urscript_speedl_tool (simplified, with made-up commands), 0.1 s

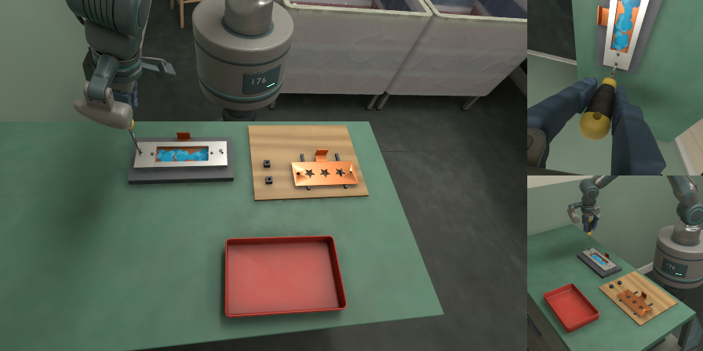R -232 424 373, -27 96 6, 0 7 -100, 30. Base. Camera 604, 9 85 52, 99 -11 0

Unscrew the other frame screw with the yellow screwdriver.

speedl(in_tool([0.029, -0.017, -0.007, -0.57, -0.15, -2.03]), a=5)
rq_move(254)
set_base([0.000, 0.000, 0.00])
